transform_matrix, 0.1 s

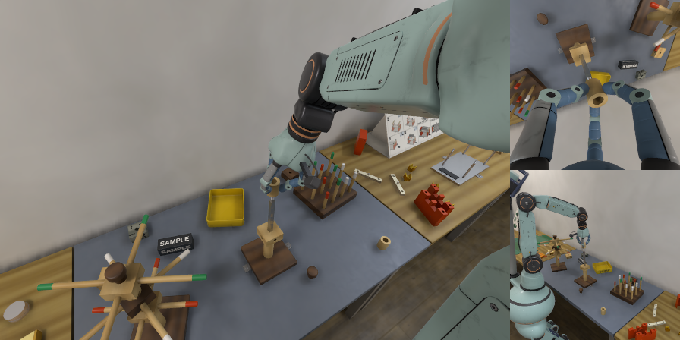R 360 -52 340, 19 21 -96, 66 70 28, 25, tips 0 -19 146, 19 10 146, -19 10 146. Base. Head -29 42. Camera 46 170 730, 65 -35 -67, -48 -88 0
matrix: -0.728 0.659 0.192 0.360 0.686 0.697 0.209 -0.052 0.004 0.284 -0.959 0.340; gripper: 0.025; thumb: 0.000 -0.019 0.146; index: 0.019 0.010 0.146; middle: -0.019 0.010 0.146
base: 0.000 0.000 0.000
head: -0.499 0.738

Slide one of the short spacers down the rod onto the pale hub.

matrix: -0.728 0.658 0.193 0.361 0.686 0.697 0.208 -0.053 0.003 0.284 -0.959 0.320; gripper: 0.010; thumb: 0.000 -0.006 0.141; index: 0.003 0.002 0.138; middle: -0.003 0.002 0.138
head: -0.496 0.738
